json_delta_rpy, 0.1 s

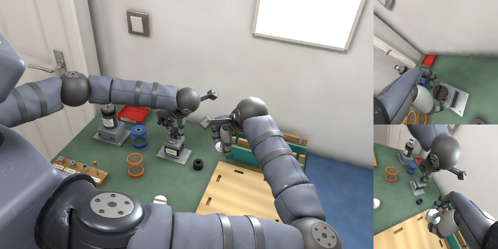R 540 -218 200, 0 0 -100, 72 69 0, 33, tips 15 22 124, 24 70 125, 6 70 125, -10 43 56, -22 42 50. L 616 -14 116, 0 0 -100, -50 -86 0, 48, tips 15 -16 124, 24 -78 125, 6 -79 125, -10 -40 66, -21 -39 59. Base. Camera -116 -455 849, 68 37 -64, 49 -87 2

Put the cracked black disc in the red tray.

{"right": {"grip": 0.19}, "left": {"position": {"x": 0.5, "y": -3.1, "z": -0.2}, "thumb": {"thumb_x": -0.1, "thumb_y": 1.2, "thumb_z": 0.1}}}
